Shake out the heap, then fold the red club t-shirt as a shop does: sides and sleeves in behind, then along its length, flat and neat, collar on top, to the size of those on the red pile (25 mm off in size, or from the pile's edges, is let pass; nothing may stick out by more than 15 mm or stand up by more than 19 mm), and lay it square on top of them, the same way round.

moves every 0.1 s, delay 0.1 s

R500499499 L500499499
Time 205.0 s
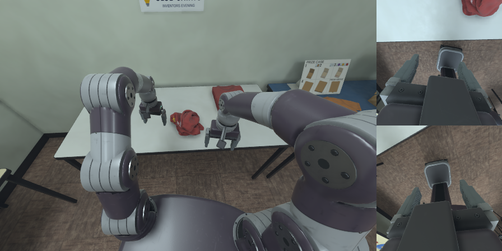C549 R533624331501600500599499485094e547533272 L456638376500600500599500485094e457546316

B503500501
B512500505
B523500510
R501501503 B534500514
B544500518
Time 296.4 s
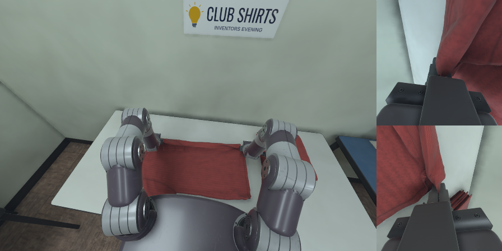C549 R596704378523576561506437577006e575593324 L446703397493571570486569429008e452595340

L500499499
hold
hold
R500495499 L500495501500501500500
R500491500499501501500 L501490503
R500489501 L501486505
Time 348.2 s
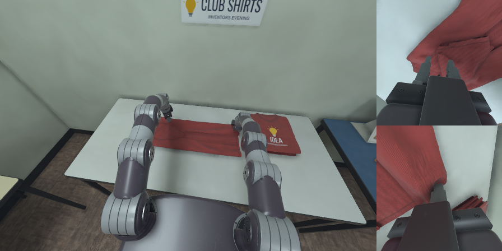C549 R589704419510591541526458587000e568625333 L462683424501597524545521413039e460597348

R500503498
hold
hold
hold
hold
R499490498e501479505
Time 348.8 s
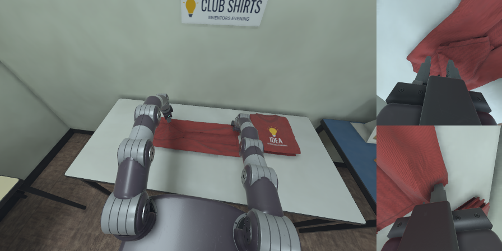C549 R589706420510590541526457587000e568631332 L462684424501597524545521413039e460597348

R499480496499500501510e502459508
R497472490498502502507e502448507
R495471483497504502511
R493471477497504502500
R491475474496505503511
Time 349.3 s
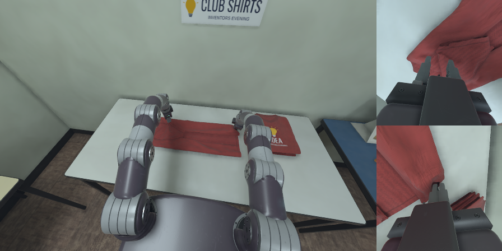C549 R588695415509592539530460587011e568603334 L462684424501597524545521413039e460597348

R492479478496505503500
R494483483496503503500
R497490490
hold
R500499498499500500500
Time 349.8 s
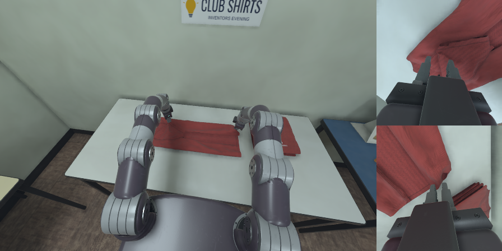C549 R585686407507594534536466587015e567591332 L462684424501597524545521413039e460597348

hold
hold
R491496494499502501500 L500497495499496499500
R483493488498504503504 L500496492499492499500
R476491482497505504500 L500494490498490498500
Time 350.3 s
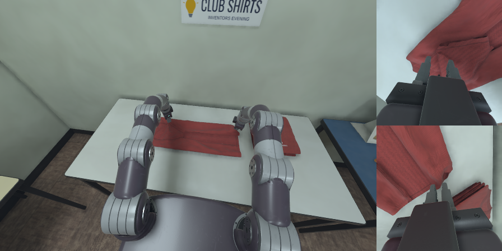C549 R582685405507595532538468587018e565588331 L462683423501597523549520415039e460595347

R472490479495506504503 L500493488497488497500
R467489476494507504500 L500494486497485497500
R464489473494507505503 L501494485497483497500
R462490472494508505500 L501493485497483497500
R461490472494508504503 L501494484496483497503
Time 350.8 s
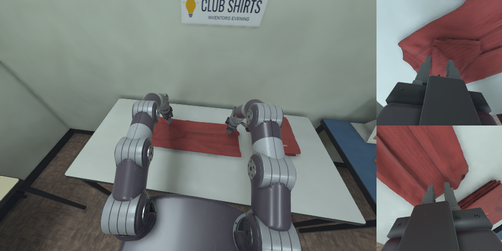C549 R565680393503597523551479583025e557576328 L463680417500598519571513431039e461589345

R461492472494508504500 L501495485496483497500
R461493471494508504503 L501495485497482497500
R462494472495508503500 L501496484497482498500
R462496472495508502500 L501497484497483498500
R462497472495508502500 L501497485497483498500
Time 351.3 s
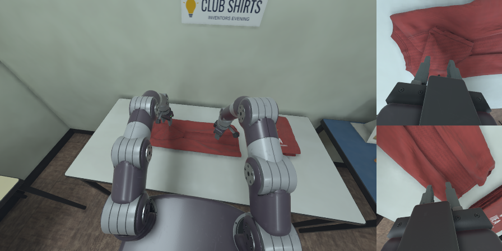C549 R544676379500599514565489575031e545567323 L463679409500599513590505458042e461583343

R462498473496508502505 L501498485497482498500
R462500473496508502500 L501499485497482498500
R462501473496507502500 L501499485497483499500
R462501472496507502500 L501499485497482499500
R462501472496508501504 L501500484497482499500
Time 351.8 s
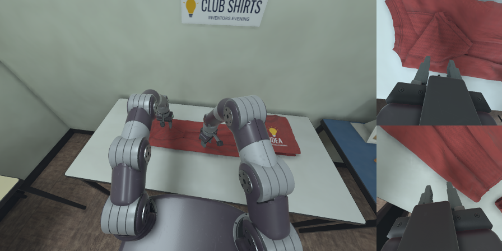C549 R524676365499600507575496566036e533564317 L464678401500600508600501490042e462579341

R462501472497508500500 L501500485497482499500
R462502473497508500500 L501500485497483499500
R463503474497508501500 L501500485497483499500
R463504474497507501503 L501501485497482500500
R468505476498506500500 L501501487498484500500
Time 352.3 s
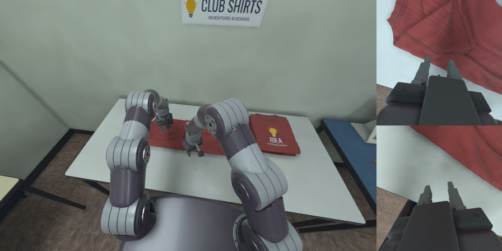C549 R503677351500600502584499554043e520564312 L464679394500600502597499524042e462576339

R471505478499506500500 L502501488499486500500
R476505482499505500500 L502501490499489500500
R481504486499504501500 L501501491499491500500
R491501492
L501499498
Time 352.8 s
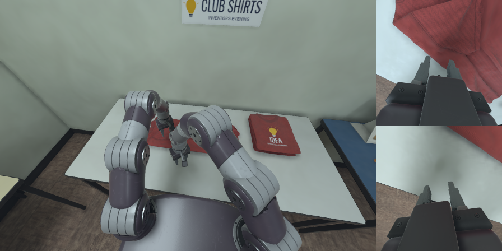C549 R489680341500600500589500546043e513565308 L465680389500600500589500546042e462574338

R500499499
R500499499500500500500
hold
hold
hold
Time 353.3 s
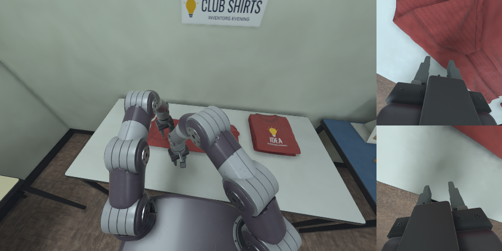C549 R489680341500600500589500546043e512565308 L465680389500600500589500545042e462574338

hold
R502500500
L502499499
R502499499
hold
hold
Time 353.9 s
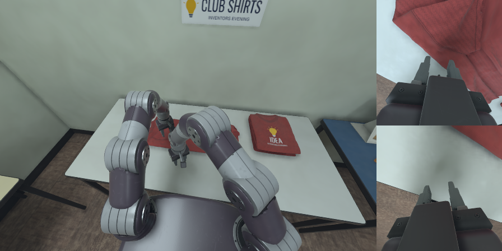C549 R490680341500600500589500545043e513565308 L465680389500600500589500545042e462575338

hold
B500502499
B501507495
B501515490
B501523485
B501530480
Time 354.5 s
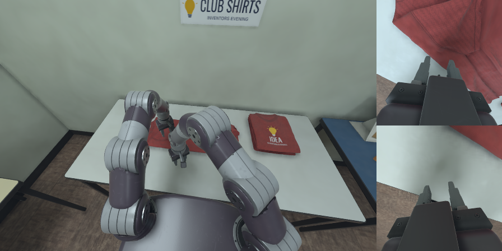C549 R489680341500600500589500546043e510566309 L464680389500600500589500545042e460575339

B502537475
B502544470
B503550466
B503555463
B504559461
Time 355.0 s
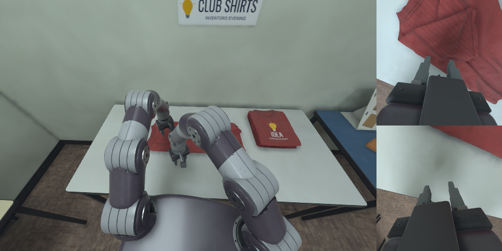C549 R489680341500600500589500546043e510566309 L465680389500600500589500545042e460575340

B504563458
B505566456
B505568454
B505568454
B504568454
